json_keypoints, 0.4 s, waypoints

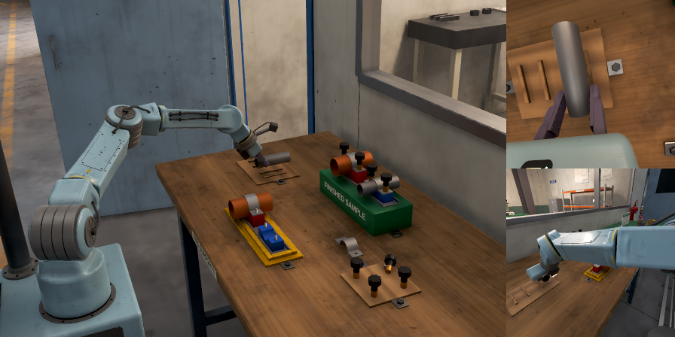R 674 407 59, 55 -1 -84, 1 -100 1, 34. Base. Camera 102 -1126 774, 30 86 -41, 93 -35 -6
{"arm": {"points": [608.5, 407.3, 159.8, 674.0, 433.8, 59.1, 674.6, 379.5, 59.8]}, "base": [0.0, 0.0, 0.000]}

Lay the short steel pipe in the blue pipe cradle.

{"arm": {"points": [587.0, 359.4, 225.8, 653.0, 381.3, 125.4, 653.5, 336.7, 126.0]}, "base": [0.0, -0.1, 0.000]}
